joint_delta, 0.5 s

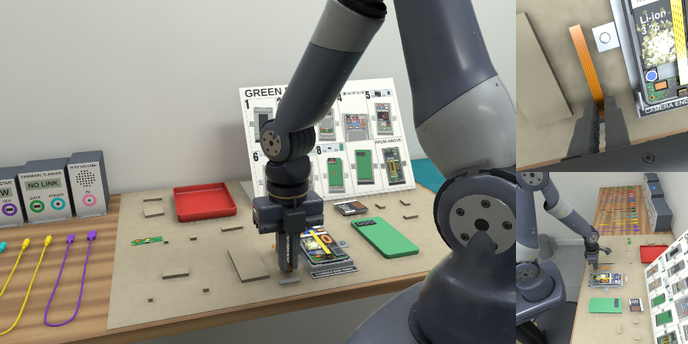R joints -4 31 118 0 31 31, 370 22 24, 0 0 -100, -46 -89 0, 9. Torso joints 469. Base. Camera -87 488 427, 71 -62 -34, -67 -74 -3

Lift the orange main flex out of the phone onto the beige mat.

R500518502502479498491 B500500500
